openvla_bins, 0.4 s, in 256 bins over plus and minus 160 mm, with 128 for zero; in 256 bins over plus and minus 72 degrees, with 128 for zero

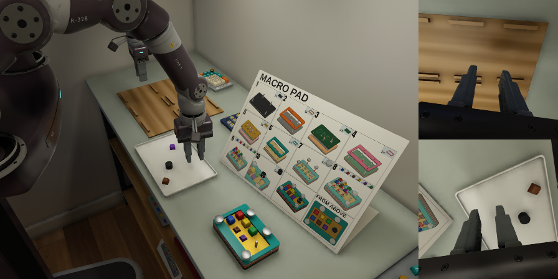R -42 45 912, 0 78 62, -95 19 -23, 25. L -253 -240 1201, 0 78 62, -41 -57 72, 36. Base. Camera 683, -1 -78 -63

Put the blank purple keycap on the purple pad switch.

83 90 185 127 136 134 68 128 128 128 128 128 128 97 128 128 128
